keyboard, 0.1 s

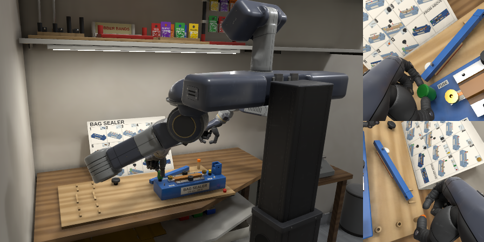R 145 477 1419, 0 100 0, -97 0 25, 6, tips 17 32 107, 18 61 108, 7 43 74, -10 40 66, -21 39 59. L -79 558 1217, 5 100 3, 43 1 -90, 10, tips 17 -29 107, 18 -64 108, 6 -45 62, -10 -42 56, -22 -42 51. Base. Camera 657, 1 25 97, 100 -3 0

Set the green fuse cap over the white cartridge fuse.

L> f2 x10 index 0 0 -1
